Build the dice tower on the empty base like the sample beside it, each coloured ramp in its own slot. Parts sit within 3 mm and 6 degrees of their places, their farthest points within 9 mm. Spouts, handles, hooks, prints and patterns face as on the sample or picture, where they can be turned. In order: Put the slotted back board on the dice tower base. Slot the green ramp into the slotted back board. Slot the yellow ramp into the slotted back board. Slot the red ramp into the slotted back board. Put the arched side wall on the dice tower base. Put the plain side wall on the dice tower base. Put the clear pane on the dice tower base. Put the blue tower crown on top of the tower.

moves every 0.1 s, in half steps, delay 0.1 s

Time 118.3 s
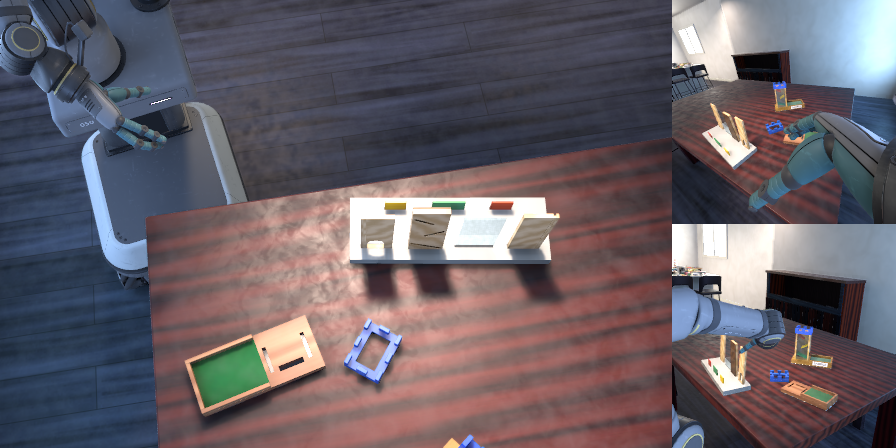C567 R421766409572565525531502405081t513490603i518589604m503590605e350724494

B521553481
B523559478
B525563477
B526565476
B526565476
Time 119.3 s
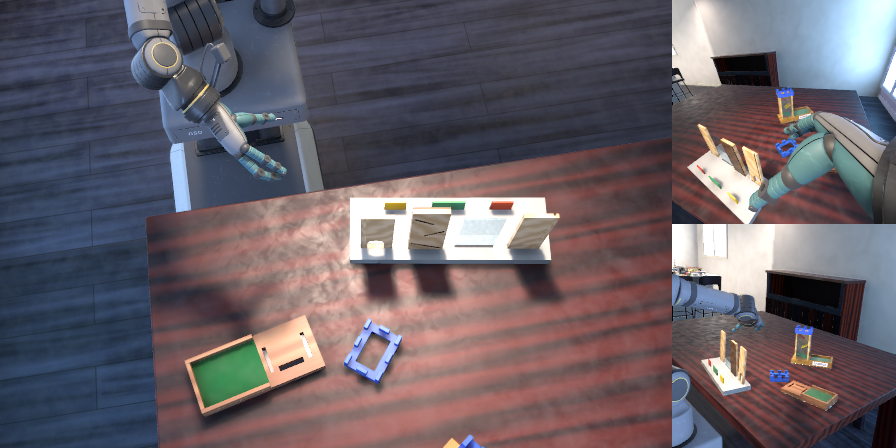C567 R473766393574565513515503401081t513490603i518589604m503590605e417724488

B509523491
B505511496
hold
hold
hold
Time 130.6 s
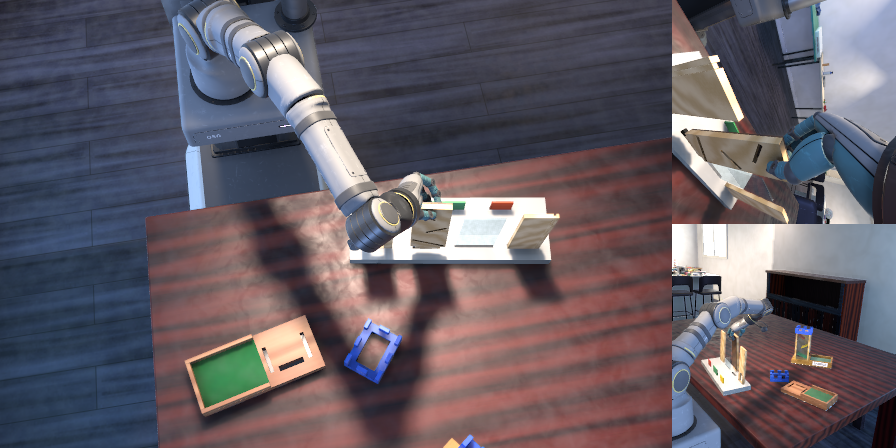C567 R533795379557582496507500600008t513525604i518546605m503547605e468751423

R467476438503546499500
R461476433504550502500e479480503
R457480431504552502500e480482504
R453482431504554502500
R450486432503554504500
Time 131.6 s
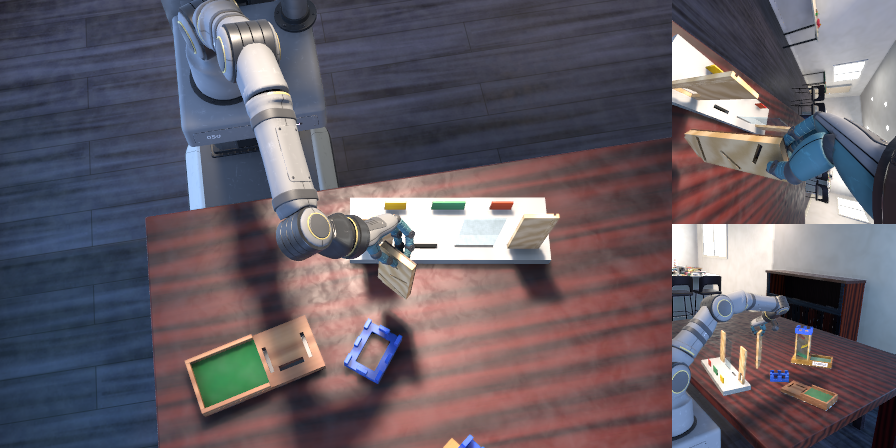C567 R517789355542585466567497575008t513525604i518546605m503547605e460744424

R443498451504554506500
R444498454504552506500
R445500457504552506500
R444502458502552505500
R447502462502554505500
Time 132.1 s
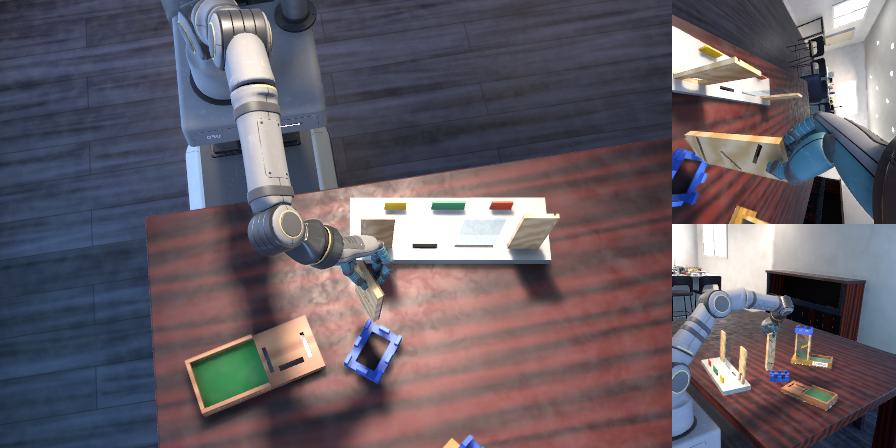C567 R505789344522587457590499543008t513525604i518546605m503547605e457739427

R445502466502552505500t500512497i498491496
R449502467502552505500e505484522
R448504469500552504500e508486521
R450506470500554504500
R451506473498554504500
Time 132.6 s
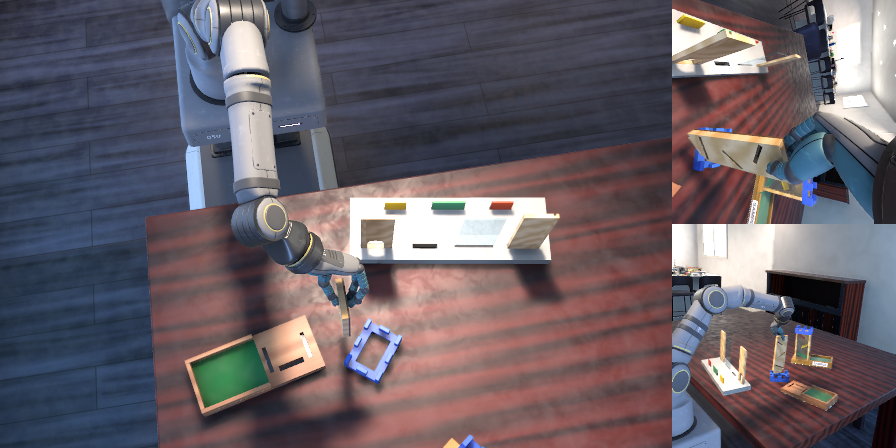C567 R494790337503588453600501509008t512525605i517546605m503546605e458736431

R455506474498554504500
R456506475498552504500
R458506476498552504500
R460506477496552503500
R460506477495554502500t501513496m501497499
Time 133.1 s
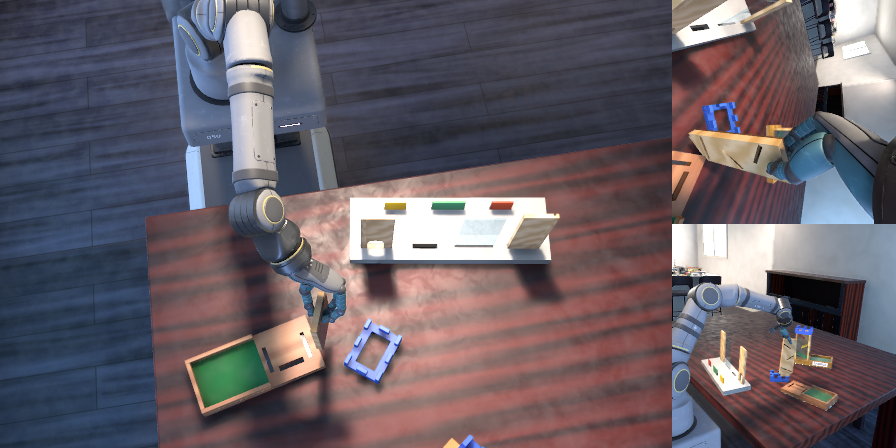C567 R486792333486588454597504477008t512525605i516546605m503546605e459735434

R464506479495554502500
R466508478495552502500
R468508478495552502500
R470508479495552502500e552526507
R472508480492552503500
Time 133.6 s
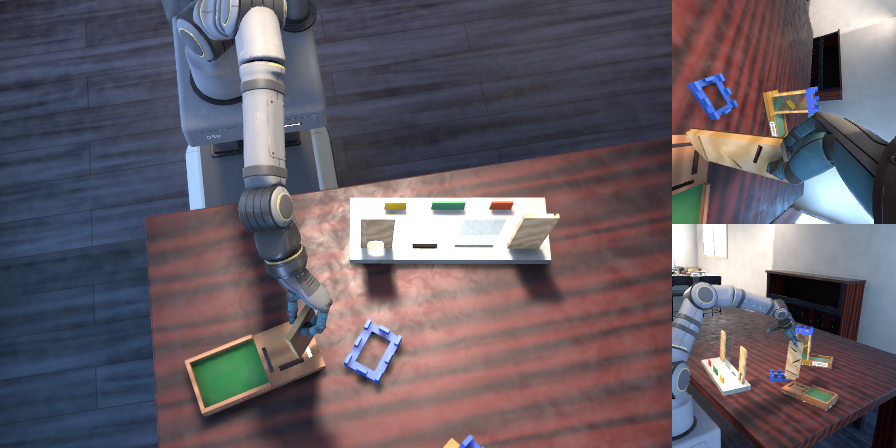C567 R478794328468586461581504442008t512525604i516546605m504547605e466737436

R474508479492552503500
R476510480490552502500
R478512481491550500500
R482512483491548500500
R487512485493542501500
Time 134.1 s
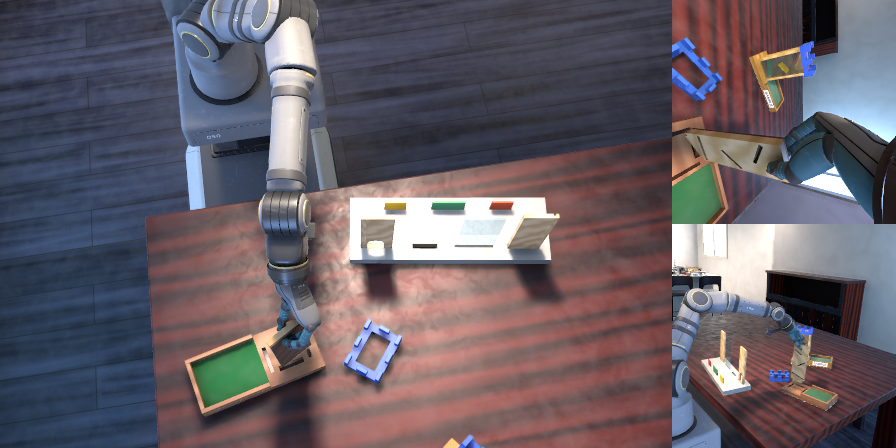C567 R473796325456584469559501419008t512525604i516546605m504547605e475743437

R490514489495534502500
R494512493496524500500
R495510496498516499500
hold
hold
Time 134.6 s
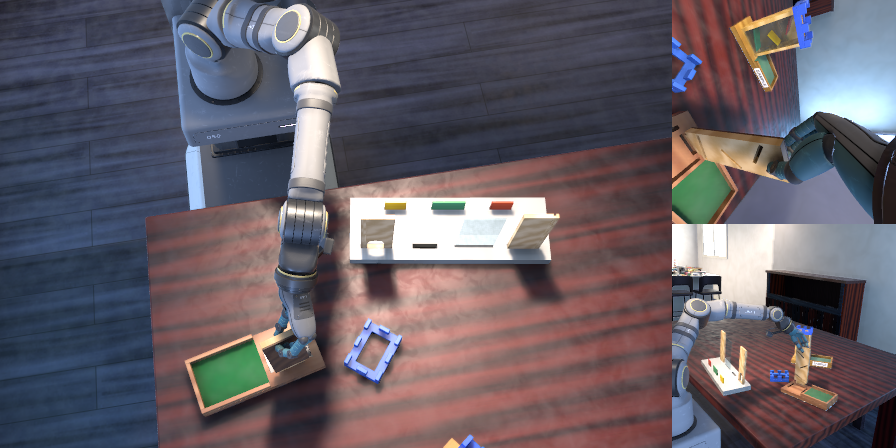C567 R471798323449583477540498408008t512525604i516546605m504547605e482753435

hold
hold
R497502501
R496504503
R496506503
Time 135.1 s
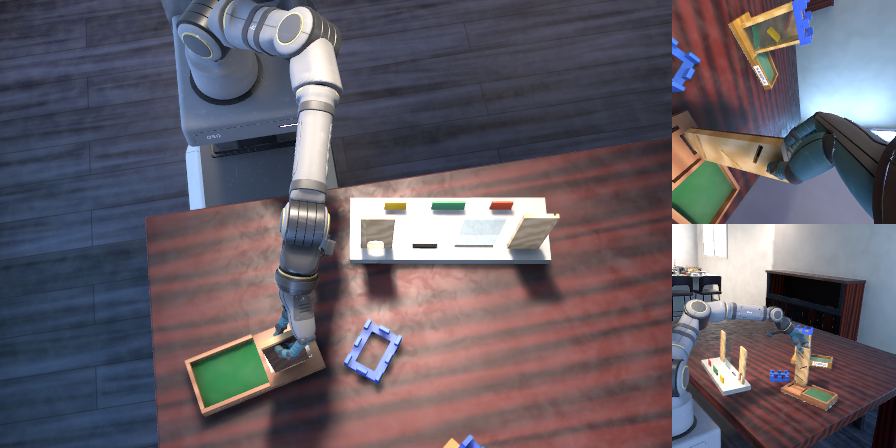C567 R471799323449583478538498408008t512525604i516546605m504547605e483753435

R496506505
R496506503
R497506501
R497508501
R498508499
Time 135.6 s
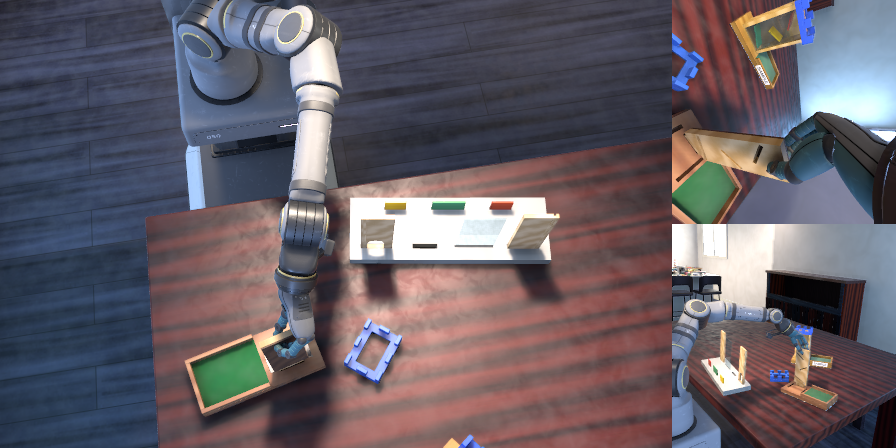C567 R470800324449583478538498408008t512525604i516546605m504547605e483753435

hold
R498504499
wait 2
Rt503522492i500485493m500493497
R498502499t506535483i499477487m500488494
R500508500499500502500t507539477i499473483m500487492
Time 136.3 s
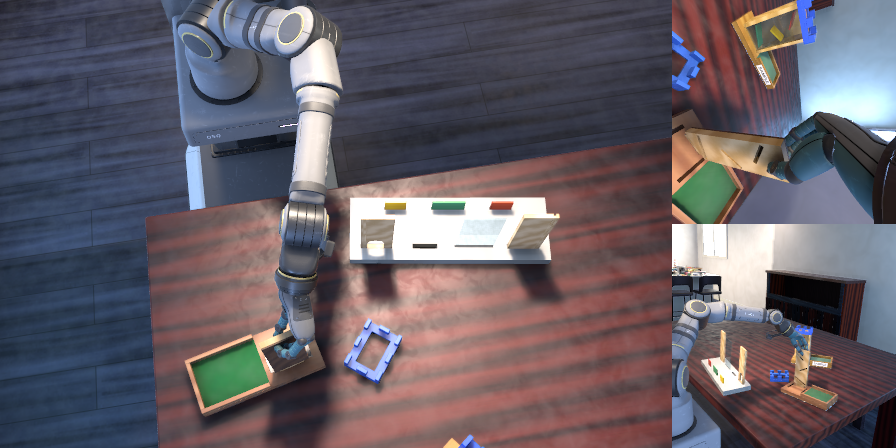C567 R470801324449583478538498408008t512526604i517545605m504546605e483753435

R503516499500502504500t507540477i498473483m501486492
R505522498
R505526498503504504500m498485492
R504528497m500486492
R501528498
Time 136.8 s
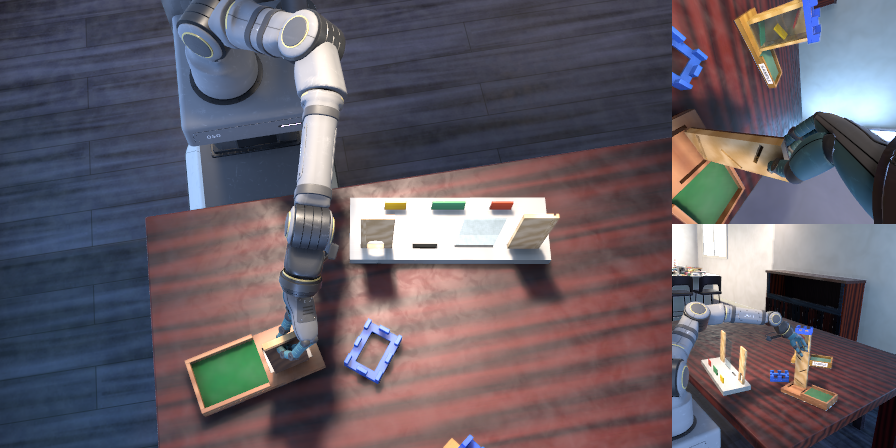C567 R471804324447582479537500407006t512526604i518545605m503546605e484756435

hold
hold
hold
R496510498t506532485i498479488m502490495
R498504499t502512497i499492497m501497499
R498502499t500499500i500501500m500501500
